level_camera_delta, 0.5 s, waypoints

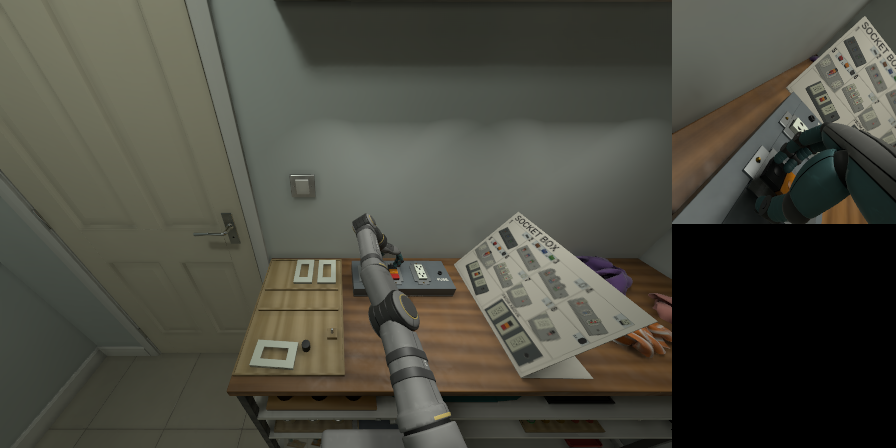R 199 605 614, 1 100 0, 100 -1 0, 37, tips 13 15 105, 20 64 105, 5 64 105. Base. Camera 678, 0 57 82, 100 0 0

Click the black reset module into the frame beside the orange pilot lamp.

R499506500500500501499t500499500i499498501m500500501 B500500500
